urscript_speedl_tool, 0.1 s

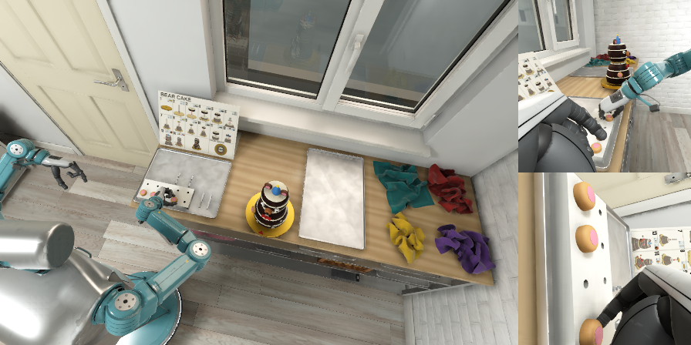R -331 1219 525, 51 84 17, -33 0 95, 16, tips 15 23 124, 15 63 125, 7 43 67. L -696 1043 508, 34 75 -57, -92 14 -36, 44, tips 15 -6 124, 15 -87 126, 6 -44 75. Base. Camera 1263, 6 87 49, 100 -7 0

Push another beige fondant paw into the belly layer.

speedl(in_tool([-0.012, 0.000, -0.019, 0.00, 0.00, 0.00]), a=5) # right
rq_move(254) # right
set_thumb([0.000, 0.000, 0.000]) # right
set_index([0.000, 0.000, 0.000]) # right
set_middle([0.000, 0.000, 0.000]) # right
speedl(in_tool([0.000, 0.000, 0.000, 0.00, 0.00, 0.00]), a=5) # left
rq_move(138) # left
set_thumb([0.000, 0.000, 0.000]) # left
set_index([0.000, 0.000, 0.000]) # left
set_middle([0.000, 0.000, 0.000]) # left
set_base([0.000, 0.000, 0.00])
